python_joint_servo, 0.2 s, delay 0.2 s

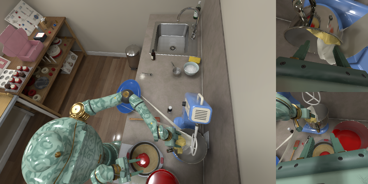R joints 108 25 -89 125 78 -93 111, 462 12 1266, 75 34 -57, 41 -91 0, 46. L joints 97 32 -99 78 80 -69 79, 676 203 1132, 64 2 -77, -5 100 -1, 67. Torso joints 430. Base. Camera 557 24 2130, -19 44 -88, 98 18 -12
right.servo_j([1.881, 0.432, -1.549, 2.182, 1.353, -1.618, 1.938])
right.gripper.move(0.046)
left.servo_j([1.696, 0.563, -1.736, 1.366, 1.402, -1.205, 1.376])
left.gripper.move(0.067)
torso.move(0.430)
base.move(0.000, 0.000, 0.000)

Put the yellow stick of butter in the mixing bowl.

right.servo_j([1.883, 0.431, -1.550, 2.183, 1.356, -1.621, 1.942])
left.servo_j([1.743, 0.865, -1.743, 1.831, 1.308, -1.267, 1.490])
left.gripper.move(0.068)
